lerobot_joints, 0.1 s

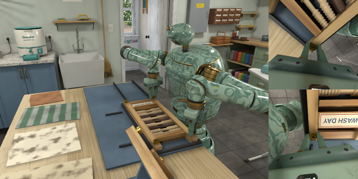R joints 116 10 -90 122 -111 102 -23, 329 12 937, 0 1 -100, 98 22 0, 25. L joints 123 101 -96 133 141 -127 20, 328 425 939, 0 -1 -100, -84 -54 1, 25. Torso joints 221. Base. Camera 793 1029 1420, -30 -88 -37, -95 32 -1
{"right_j1.pos": 115.6, "right_j2.pos": 10.3, "right_j3.pos": -90.4, "right_j4.pos": 122.4, "right_j5.pos": -110.8, "right_j6.pos": 101.8, "right_j7.pos": -22.6, "right_grip.pos": 22, "left_j1.pos": 122.5, "left_j2.pos": 100.9, "left_j3.pos": -96.2, "left_j4.pos": 132.5, "left_j5.pos": 141.3, "left_j6.pos": -126.6, "left_j7.pos": 20.1, "left_grip.pos": 22, "t1.pos": 221.5, "forward.pos": 0.0, "left.pos": 0.0, "turn_left.pos": 0.0}

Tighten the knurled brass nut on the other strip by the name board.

{"right_j1.pos": 113.6, "right_j2.pos": 10.1, "right_j3.pos": -88.8, "right_j4.pos": 122.3, "right_j5.pos": -113.4, "right_j6.pos": 104.9, "right_j7.pos": 1.9, "right_grip.pos": 0, "left_j1.pos": 123.1, "left_j2.pos": 100.9, "left_j3.pos": -96.6, "left_j4.pos": 132.3, "left_j5.pos": 141.9, "left_j6.pos": -127.3, "left_j7.pos": -5.0, "left_grip.pos": 0, "t1.pos": 221.5, "forward.pos": 0.0, "left.pos": 0.0, "turn_left.pos": 0.0}
